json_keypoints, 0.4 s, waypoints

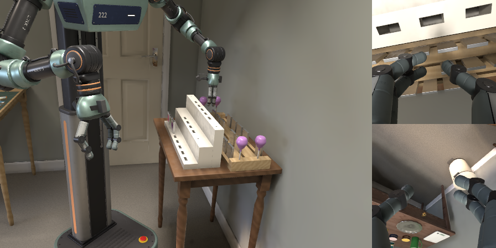R 411 -337 265, 21 0 -98, 0 100 0, 56, tips 0 -37 145, 12 36 146, -12 36 146. L 295 441 197, 0 0 -100, -58 82 0, 20, tips 0 19 145, 12 -18 147, -12 -18 147. Base. Camera 988 -797 630, -52 77 -37, 82 58 6
{"right": {"points": [385.9, -337.0, 382.6, 410.9, -375.4, 265.3, 410.6, -299.0, 265.1], "thumb": [0.0, -37.2, 145.2], "index": [11.5, 36.2, 146.4], "middle": [-11.5, 36.3, 146.4]}, "left": {"points": [295.5, 440.8, 316.7, 283.3, 457.3, 196.7, 306.6, 424.2, 196.6], "thumb": [0.0, 19.5, 145.4], "index": [11.5, -18.4, 146.8], "middle": [-11.5, -17.9, 146.8]}, "base": [0.0, 0.0, 0.000]}

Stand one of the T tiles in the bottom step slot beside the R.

{"right": {"points": [386.3, -337.1, 382.3, 411.3, -375.6, 265.1, 411.0, -299.1, 264.8], "thumb": [0.0, -37.5, 144.7], "index": [11.5, 36.5, 146.2], "middle": [-11.5, 36.5, 146.2]}, "left": {"points": [331.8, 501.0, 282.1, 330.2, 520.2, 162.0, 330.3, 479.8, 162.3], "index": [11.5, -17.9, 146.7], "middle": [-11.5, -18.0, 146.7]}, "base": [0.1, -0.1, 0.000]}
